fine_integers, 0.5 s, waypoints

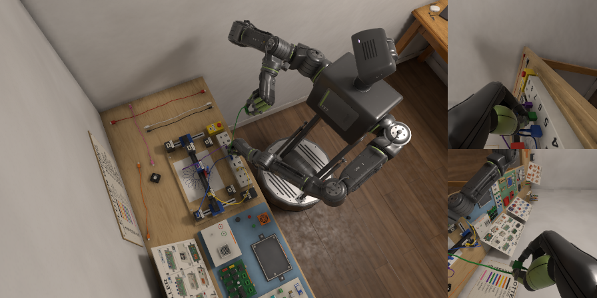R 441 -178 473, 74 -20 -64, 26 96 1, 4, tips 17 33 124, 16 61 125, 6 44 65, -10 43 58, -22 41 52. L 478 -208 72, 51 -38 -77, 39 90 -19, 0, tips 13 -42 124, 16 -53 126, 7 -45 63, -10 -43 56, -22 -42 51. Base. Camera 881 167 1424, -27 -28 -92, -77 64 3
44148,-17843,47317,3053,22447,-1368,434,1674,3346,12420,1556,6114,12500,630,4444,6454,-1029,4273,5783,-2161,4138,5249,47757,-20776,7237,4268,24591,-4047,0,1276,-4181,12447,1637,-5269,12592,665,-4492,6287,-979,-4274,5580,-2218,-4153,5070,0,0,0

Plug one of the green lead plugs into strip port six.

44525,-17677,46856,3046,22448,-1379,0,1665,3962,12242,1643,5407,12335,609,4478,6448,-1051,4285,5733,-2119,4140,5260,47843,-20785,7205,4298,24689,-3972,66,1471,-3070,12457,1561,-6259,12605,665,-4172,7214,-979,-4074,6280,-2117,-3953,5670,-8,2,1
